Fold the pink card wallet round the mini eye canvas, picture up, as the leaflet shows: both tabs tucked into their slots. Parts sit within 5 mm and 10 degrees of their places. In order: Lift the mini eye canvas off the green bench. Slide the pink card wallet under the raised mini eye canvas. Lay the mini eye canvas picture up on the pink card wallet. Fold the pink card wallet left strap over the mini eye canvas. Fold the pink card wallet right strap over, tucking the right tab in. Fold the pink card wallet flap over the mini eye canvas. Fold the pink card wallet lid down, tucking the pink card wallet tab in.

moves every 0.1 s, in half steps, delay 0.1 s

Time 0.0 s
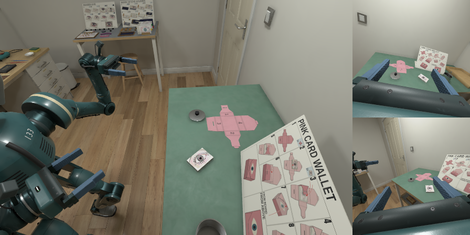C544 R439599310564507576577491436110e394665243 L445592424597507476477495403110e386663442

hold
R509502506495494503500
R521504517486486511500
R530504524479480516500
R530504524478478517500
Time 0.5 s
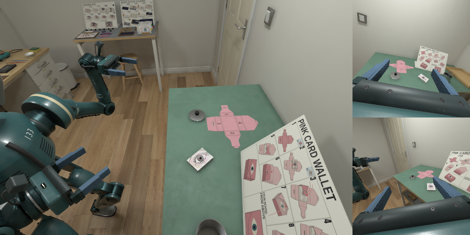C544 R443599313556518581583491444110e399659242 L445592424597507476477495403110e386663442

R529504522479478516500
R530502524479478516500
R530502524479480516500
R529504522479480516500
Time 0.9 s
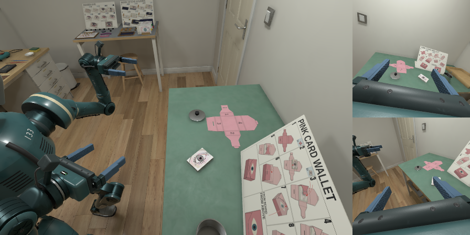C544 R449600319539537584591494460110e407647244 L445592424597507476477495403110e386663442

R527504520479478516500
R529502522478478517500
R520502516483484511500
R509500506
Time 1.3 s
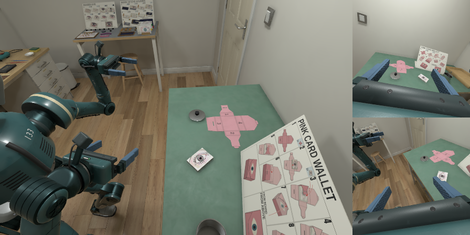C544 R454601323522553582597500474110e413635249 L445592424597507476477495403110e386663442

hold
hold
hold
B504500502
B514501506
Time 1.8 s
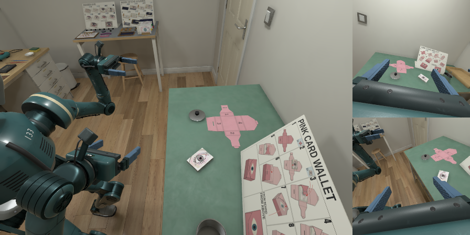C544 R455601323522553582597500475110e414635250 L445592424597507476477495403110e386663442

B527503511
B540505517
B551506522
R503502501 B557507524
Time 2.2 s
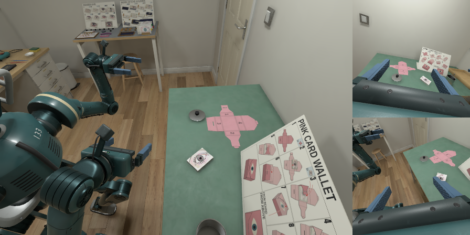C544 R468600327519553583598499478110e433635252 L454592428598507480481495402110e396663444

B562507526
B562508527
B558507526
B552506522
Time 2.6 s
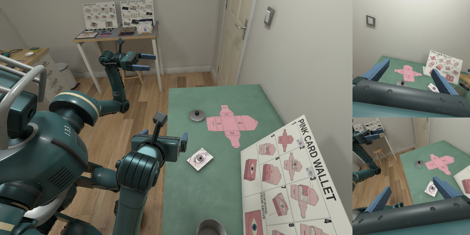C544 R495601336512553584599500486110e466635259 L473592435599507488488495401110e414663447

B542505518
B531504513
B518502508
hold
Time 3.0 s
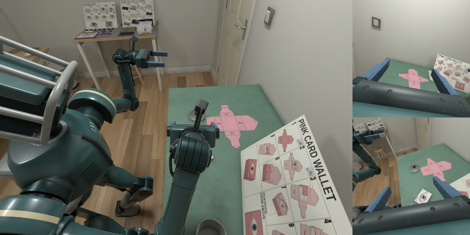C544 R511601343508553585600500491110e483635264 L485592441599507493493495400110e424663449

hold
hold
hold
hold
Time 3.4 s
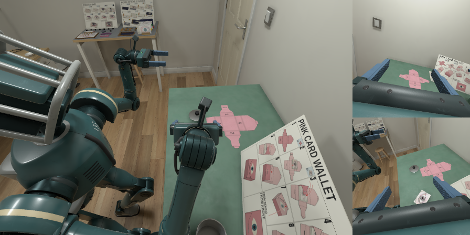C544 R511601343508553585600500491110e483635264 L485592441600507493493495400110e423663449

hold
R503530505497484499500
R507560510494468499500
R508576512494460499500
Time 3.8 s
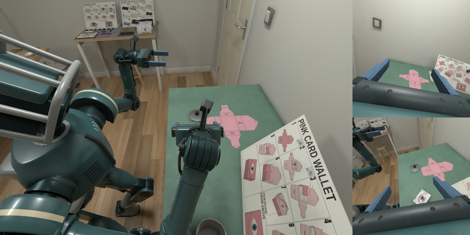C544 R512607344498555584600499503110e482637265 L485592441600507493493495400110e423663449

R506576513493460497500
R508580512493462497500
R509580511493462497500
R509582511492462498500
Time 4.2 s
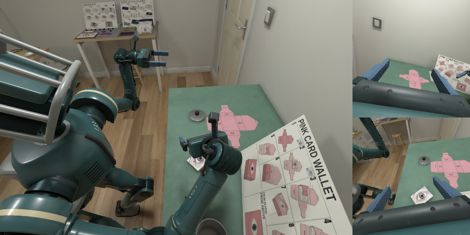C544 R514624347476558577595498531110e482640269 L485592441600507493493495400110e423663449

R509588511492462498500e505492523
R512594511493462497500e504490524
R515600512493464497500e504484528
R517602515494470499500e503484538
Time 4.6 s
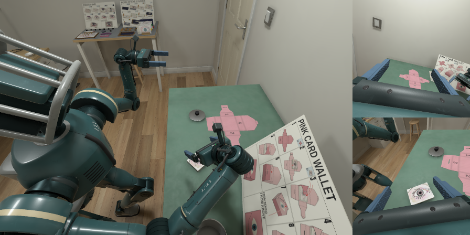C544 R516644349456563564582500557110e483638275 L485592441600507493493495400110e423663449

R519594514496480498500
R512560507499490498500
R504526502499496498500
hold
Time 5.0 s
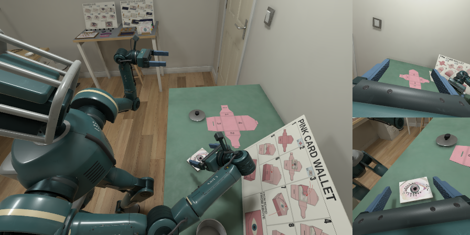C544 R519658351450564559576500565110e483637281 L485592441600507493493495400110e423663449

R501500502
hold
hold
hold
R499524503
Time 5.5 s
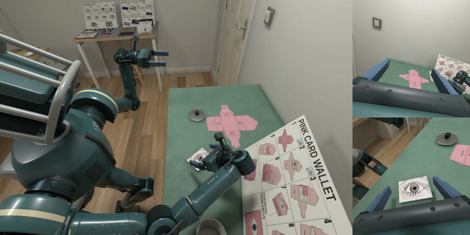C544 R519658351451564558576500565110e483637281 L485592441600507493493495400110e423663449

R497548507
R495552510
R494542509
R496524505
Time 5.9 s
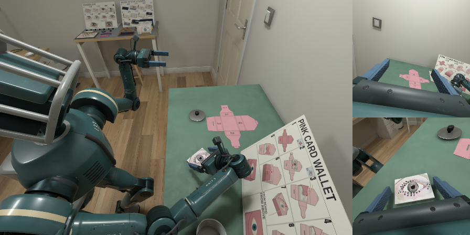C544 R518667353450564558576500565110e481641282 L485592441600507493493495400110e423663449

hold
hold
R500500500500500500484
hold
